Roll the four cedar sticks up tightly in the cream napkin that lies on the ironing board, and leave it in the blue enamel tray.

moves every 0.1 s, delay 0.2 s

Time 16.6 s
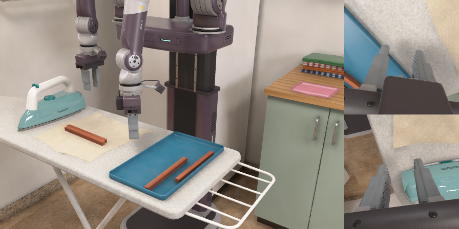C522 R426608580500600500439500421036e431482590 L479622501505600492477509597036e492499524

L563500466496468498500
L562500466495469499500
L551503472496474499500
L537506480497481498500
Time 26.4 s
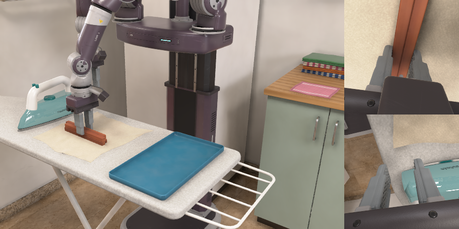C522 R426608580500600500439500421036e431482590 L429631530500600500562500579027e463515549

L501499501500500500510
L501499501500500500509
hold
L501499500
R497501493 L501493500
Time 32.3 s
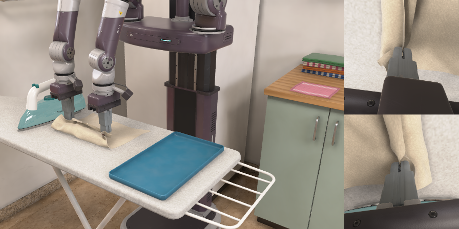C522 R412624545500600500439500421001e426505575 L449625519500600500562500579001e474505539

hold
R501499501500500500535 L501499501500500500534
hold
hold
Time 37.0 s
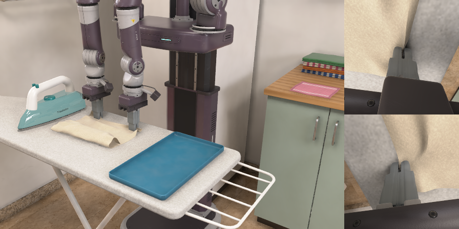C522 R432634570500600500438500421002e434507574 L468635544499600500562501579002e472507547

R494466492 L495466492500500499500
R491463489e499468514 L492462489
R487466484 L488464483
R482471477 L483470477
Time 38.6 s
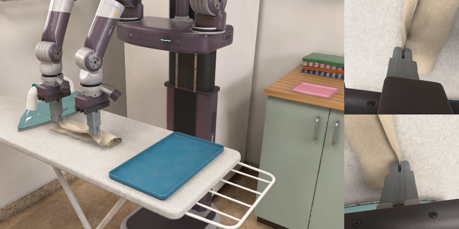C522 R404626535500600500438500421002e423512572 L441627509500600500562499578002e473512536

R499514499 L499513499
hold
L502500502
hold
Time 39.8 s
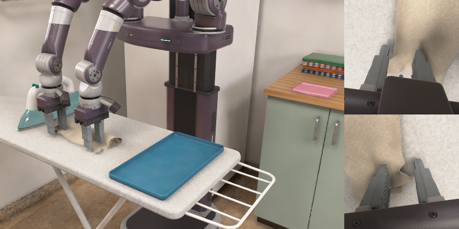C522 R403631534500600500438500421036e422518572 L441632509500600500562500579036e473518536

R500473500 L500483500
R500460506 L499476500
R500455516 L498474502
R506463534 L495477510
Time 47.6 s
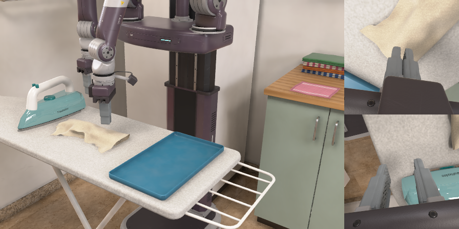C522 R427612578500600500438500421036e432485589 L449618521500600500511500599029e475499542

L472500531499533500536
L472500531500533500500
L476500527501528500500
L485499517500518501500
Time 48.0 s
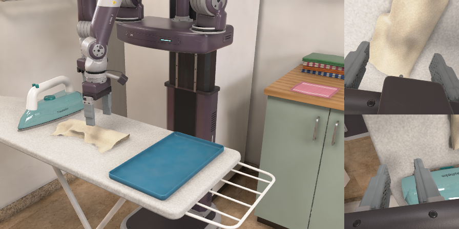C522 R427612578500600500438500421036e432485589 L439618531500600499550500587089e469501551

L495500507500508501500
hold
hold
hold
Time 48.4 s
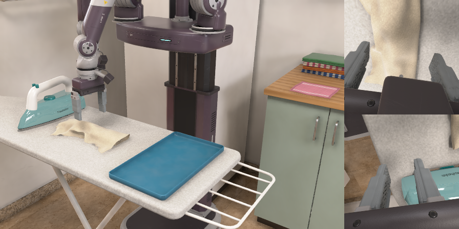C522 R427612578500600500438500421036e432485589 L433619537500600500568500574089e467502554

hold
R494500489500499500494 L507499487500496500460
R486502475500497500500 L514500471500493500460
R478503462500496500500 L519501457500490500460
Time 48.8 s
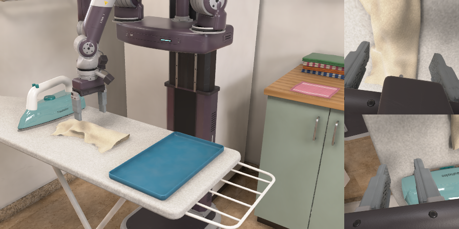C522 R426612577500600500438500421030e432486588 L434618535500600500566500575088e467502552

R473503454500495500500 L522502450500489500473
R471503451500495500500 L522504451500489500500
R471504450499495501500 L521508458500490500500
R471505452499495501500 L516514469499494500500
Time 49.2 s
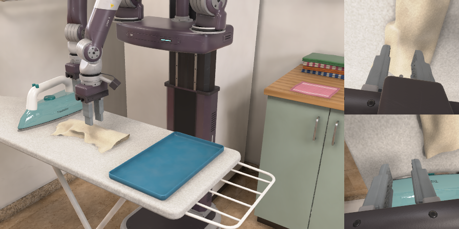C522 R415613559500600501444501417030e427492583 L442620516500600501554499584030e474505540

R473506455499495500500 L512518480
R480511464499496500500 L506513491
R486518473
R493522482499499501500 L501499501
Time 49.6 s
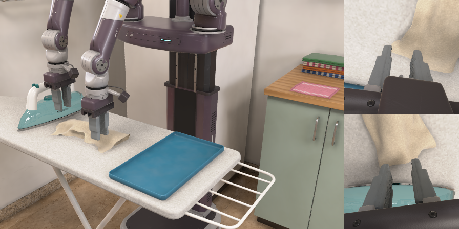C522 R404616542501600501449501414030e423503577 L447626506500600501549499587030e476511534

R497521489
R499513494
hold
hold
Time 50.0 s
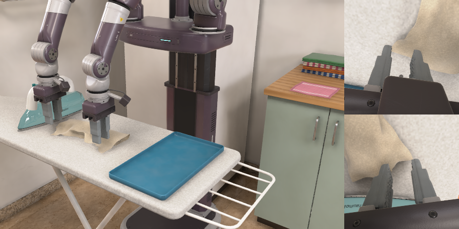C522 R401624535500600501451501413030e421513573 L447626506500600500550500587030e476511534

hold
R502508499 L500507500
R502515496 L499515500
R502516497 L499517500
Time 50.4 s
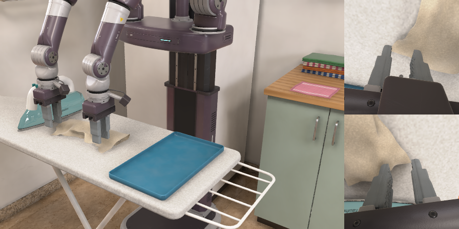C522 R401625534500600500451500413030e421514573 L447626506500600500550500587030e476512534

R501513498 L500513500
R501513500 L501512501
R501511501 L501510501
R501506501 L501506501
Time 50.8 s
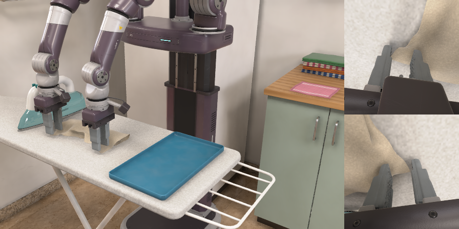C522 R401632533500600500451500413030e421521572 L447633506500600500550500587030e476518533

L501503501
hold
hold
R501502501500500500490 L500503501500500500490
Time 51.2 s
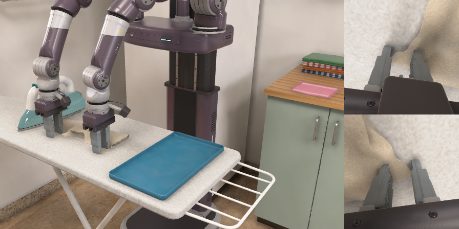C522 R401634533500600500451500413030e421522572 L447635506500600500550500587030e475520533

R501502501500500500490 L500503501500500500490
R501502501499500500490 L501503501500500501490
R500502501499500500490 L501503501500500501490
R500502501500500500490 L500503500500500500494
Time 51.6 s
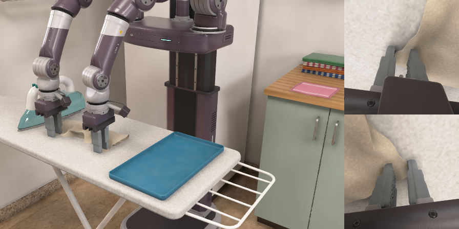C522 R401634533500600500451500413020e421522572 L447635506500600500550500587012e475520533

R500502501500500500495 L501503500500500500494
R500502501500500500495
L501503501
hold
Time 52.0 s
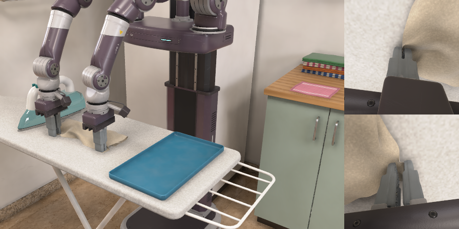C522 R401634533500600500451500413002e421522572 L447635506500600500550500587002e475520533

hold
hold
hold
hold
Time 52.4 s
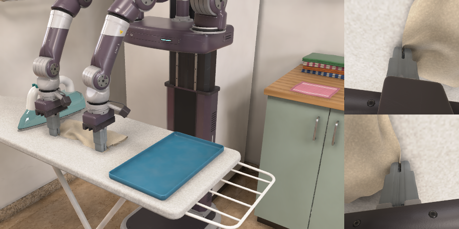C522 R401634533500600500451500413002e421522572 L446635506500600500550500587002e475520533

hold
hold
hold
hold
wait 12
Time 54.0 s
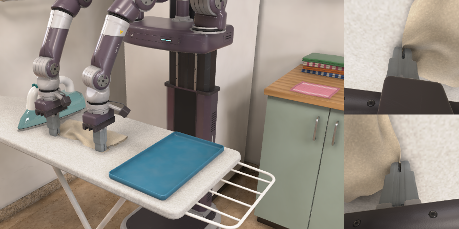C522 R401634533500600500451500413002e421522572 L446635506500600500550500587002e475520533

hold
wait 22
R499495500 L501496500
R496488499 L501490498
R494483498 L499485496
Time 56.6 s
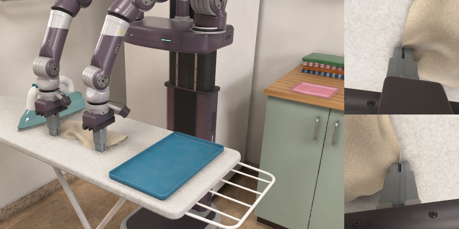C522 R401634533500600500451500413002e421522572 L447635506500600500550500587002e476520533

R494483498 L500484496
R492487497 L500486495
R490492497 L499490492
R489495496 L498494490
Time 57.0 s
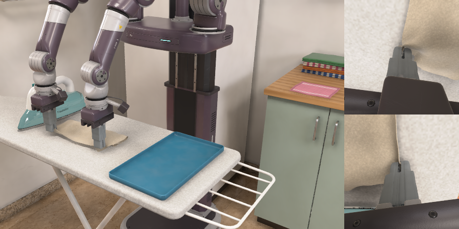C522 R398627532500600500451500413002e420518573 L446629504500600500550500587002e476515533

R490498496 L498496490
R493498497 L499497493
hold
hold
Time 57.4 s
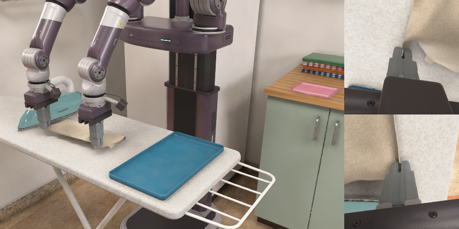C522 R394626530500600500451500413002e418519573 L445627499500600501550499587002e477516531

hold
hold
R500500501 L501500501
hold
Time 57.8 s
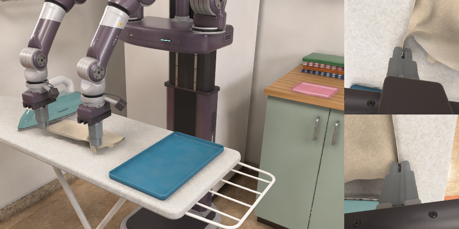C522 R394626530500600500451500413002e418519573 L445627499500600501550500587002e477516531

hold
hold
hold
hold
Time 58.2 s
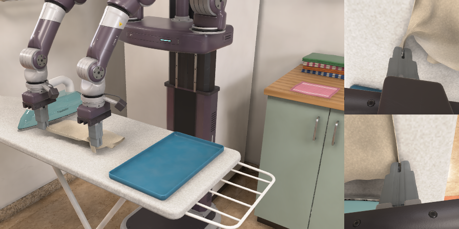C522 R394626530500600500451500413002e418520573 L445627499500600501550500587002e477516531

hold
hold
hold
R504487506 L505487506
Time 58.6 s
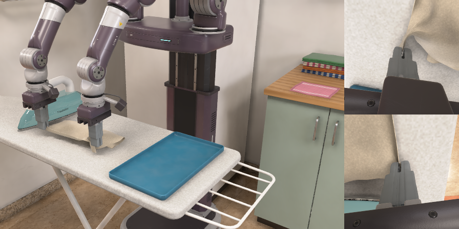C522 R394626530500600500451500413002e418520573 L445627500500600501550500587002e477516531

R507475511 L509475512
R512466518 L513467520
R516464526 L517466527
R520466534 L520467534
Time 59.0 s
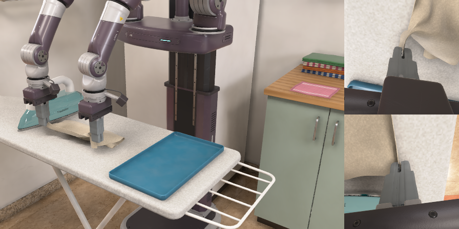C522 R396620532500600499451499413002e420509575 L447621502499600500549500587002e479505534

R523469542 L524469541
R525479548 L527478547
R527490550 L528489550
R527503550 L528502550
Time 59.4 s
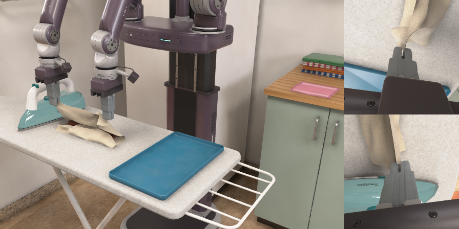C522 R404607546499600499451499413002e425490583 L455608517499600500549501587002e483488542

R526512549 L527512549
R523520543 L524521543
R520526537 L522527537500500499500
R517530531 L518530530e482524503
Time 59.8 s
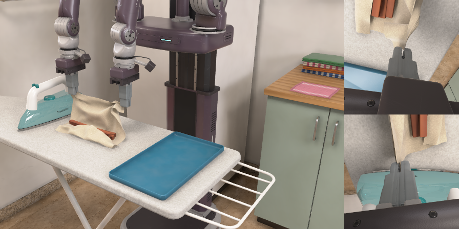C522 R415609566500600499451499413002e427487587 L466610537499600500550500587002e482486549

R515532527 L516532527e480528501
R512529521 L513530522
R510526518 L511527518
R508522515 L509523515
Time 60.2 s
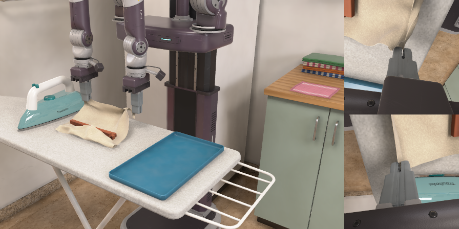C522 R422622578500600500451500413002e426497585 L473623549500600500550500587002e475497551

R507520513 L509521513
R504512508 L506512508
L503504503
R501500501
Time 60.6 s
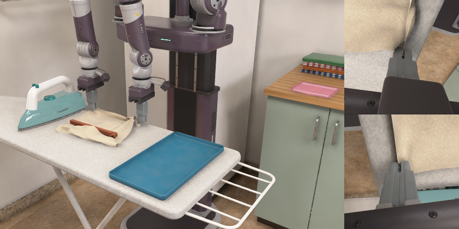C522 R425631583500600500451500413002e425505583 L476632554500600500550500587002e471505552

hold
hold
hold
hold
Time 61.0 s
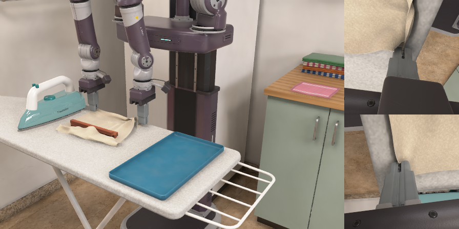C522 R425632584500600500451500413002e425505583 L476633554500600500550500587002e471505552

hold
L505493501
L507487502
L509483502
L509485502
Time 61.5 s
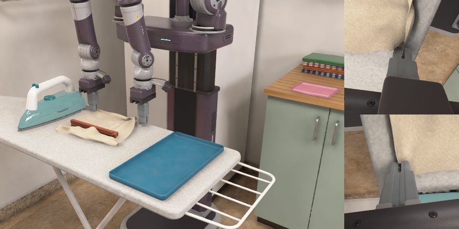C522 R425632583500600500451500413002e425505583 L477629554500600500550500587002e472503552

L507490501
hold
hold
hold
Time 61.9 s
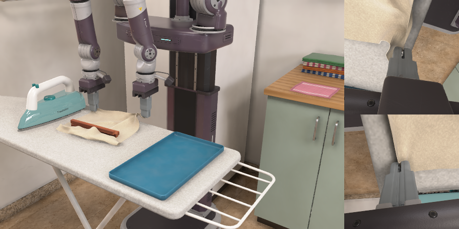C522 R425632583500600500451500413002e425505583 L479626554499600500550500587002e474499552

R500499501500500501524 L503499501500500500524
hold
hold
hold
